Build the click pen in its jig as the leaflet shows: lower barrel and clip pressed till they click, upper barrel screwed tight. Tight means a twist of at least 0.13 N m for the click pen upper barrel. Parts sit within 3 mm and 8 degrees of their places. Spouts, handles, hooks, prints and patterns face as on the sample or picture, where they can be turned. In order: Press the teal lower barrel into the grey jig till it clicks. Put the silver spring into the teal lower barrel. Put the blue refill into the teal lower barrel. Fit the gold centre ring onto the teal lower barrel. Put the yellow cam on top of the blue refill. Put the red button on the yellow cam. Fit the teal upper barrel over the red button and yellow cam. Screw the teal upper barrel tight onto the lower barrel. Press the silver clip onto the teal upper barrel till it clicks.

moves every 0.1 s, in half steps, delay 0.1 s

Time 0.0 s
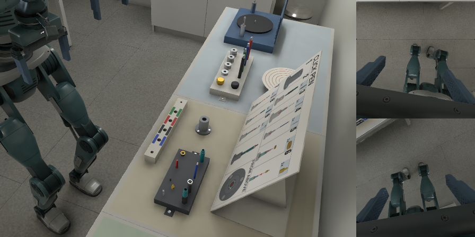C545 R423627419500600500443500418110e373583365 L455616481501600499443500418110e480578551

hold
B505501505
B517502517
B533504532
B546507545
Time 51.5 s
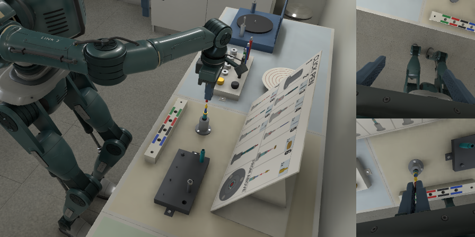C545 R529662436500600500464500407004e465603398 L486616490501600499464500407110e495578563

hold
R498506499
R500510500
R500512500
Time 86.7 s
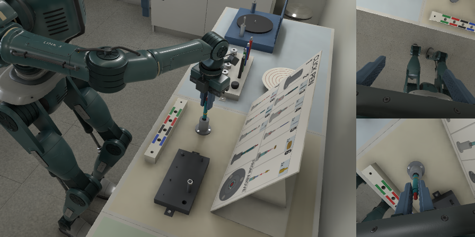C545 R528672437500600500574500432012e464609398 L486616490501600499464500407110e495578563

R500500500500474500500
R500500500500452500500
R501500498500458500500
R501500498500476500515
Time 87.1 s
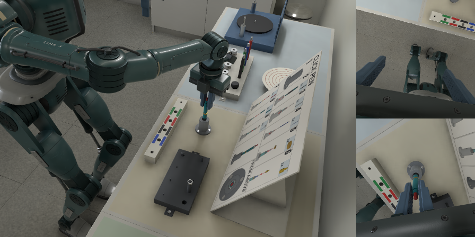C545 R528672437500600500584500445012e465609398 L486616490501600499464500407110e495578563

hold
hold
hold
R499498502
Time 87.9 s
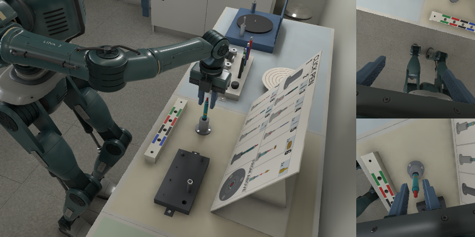C545 R528670437500600500589500455027e465608398 L486616490501600499464500407110e495578563

R500450496
R498456490500494500500
R492470474500472500500
R489484457500444500500
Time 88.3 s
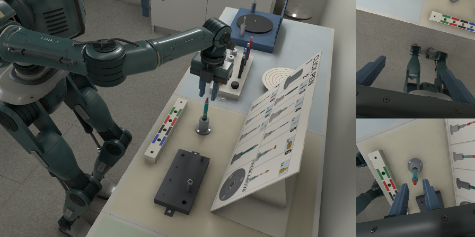C545 R528662436500600500589500455027e464603397 L486616490501600499464500407110e495578563

R487496438500416500500
R484502430499396497500
R483508425499386497500
R483512425498384499500
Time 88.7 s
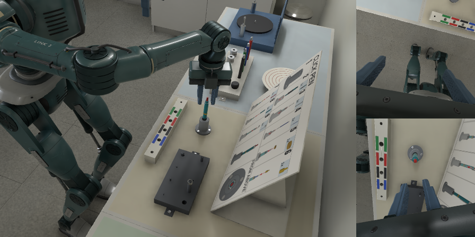C545 R525659425500600500600500510027e461602387 L486616490501600499464500407110e495578563

R483514423498384499500
R483516423500384500500
R483518425501384498500
R483520425499382497500
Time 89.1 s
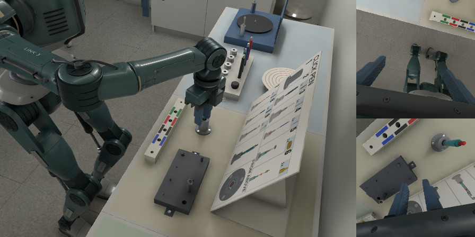C545 R522661409500600500560500580027e455603376 L486616490501600499464500407110e495578563

R484522428499384497500
R484524426498384499500
R484526426498384499500
R484526428498384499500
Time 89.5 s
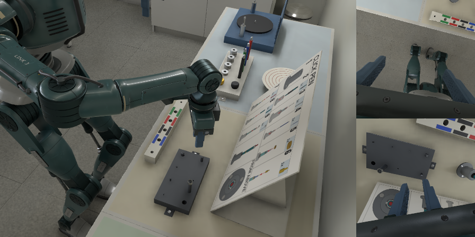C545 R518666393500600500481500598027e448605367 L486616490501600499464500407110e495578563

R484530430498382499500
R485532435499382497500
R487534447499384497500
R492532461498390499500
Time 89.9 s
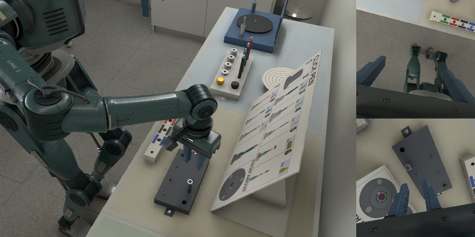C545 R515672379500600500414500551027e442608361 L486616490501600499464500407110e495578563

R497526479498412499500
R497520492500440500500
R498512499500468500500
hold
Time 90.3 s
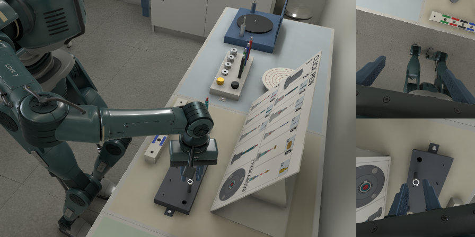C545 R513678373500600500400500490027e440610360 L486616490501600499464500407110e495578563

R502500501
hold
hold
R500504500
R499510502
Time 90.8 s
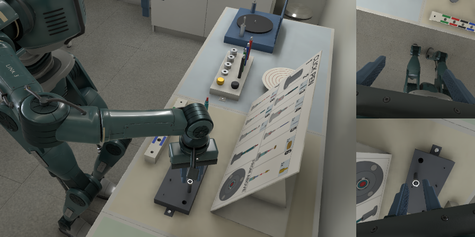C545 R513678373500600500401500485027e441611360 L486616490501600499464500407110e495578563

R499516502
R500518500
R500514500
R500510500500500500473
